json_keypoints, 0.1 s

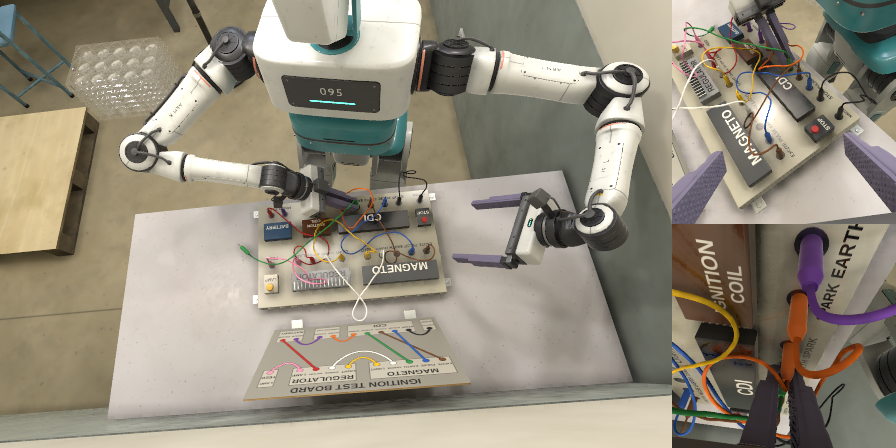R 243 43 55, -15 68 -72, -97 -23 0, 10. L 345 330 215, -17 -64 -75, -97 26 0, 125. Base. Camera 666 150 1017, -34 -14 -93, -16 98 -9
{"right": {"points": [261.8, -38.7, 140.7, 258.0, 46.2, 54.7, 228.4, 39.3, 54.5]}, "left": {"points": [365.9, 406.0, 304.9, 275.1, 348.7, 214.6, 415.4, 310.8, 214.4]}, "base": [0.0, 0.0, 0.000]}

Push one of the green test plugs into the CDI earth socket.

{"right": {"points": [261.9, -37.5, 136.7, 253.4, 44.3, 48.7, 233.8, 39.9, 48.8]}, "left": {"points": [367.0, 406.5, 304.9, 276.1, 349.1, 214.8, 416.4, 311.3, 214.5]}, "base": [0.1, 0.1, 0.000]}
